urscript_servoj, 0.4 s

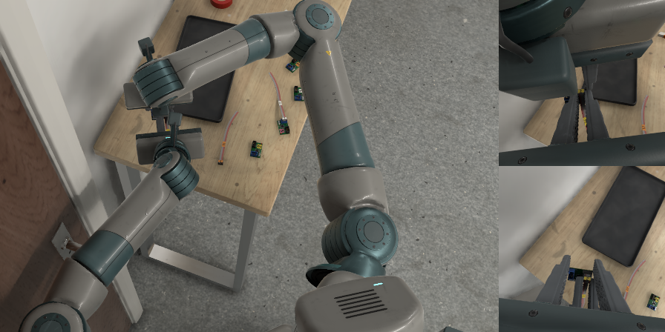R joints 103 63 -90 119 78 -107 -68, 555 -441 151, 21 -35 -91, -87 -50 -1, 39. L joints 92 -14 -91 91 -135 54 -119, 530 -419 146, 41 -71 -57, -87 -49 -1, 11. Torso joints 623. Camera 193 192 1313, 10 -44 -89, -94 -34 7
servoj([1.7997, 1.1044, -1.5638, 2.0776, 1.3630, -1.8748, -1.1927]) # right
rq_move(178) # right
servoj([1.6075, -0.2523, -1.5862, 1.5867, -2.3558, 0.9341, -2.0692]) # left
rq_move(233) # left
set_torso([0.623])

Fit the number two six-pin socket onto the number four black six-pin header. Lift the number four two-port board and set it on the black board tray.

servoj([1.8029, 1.1016, -1.5611, 2.0755, 1.3721, -1.8792, -1.1931]) # right
rq_move(255) # right
servoj([1.6074, -0.2579, -1.5936, 1.5777, -2.3551, 0.9352, -2.0722]) # left
rq_move(255) # left
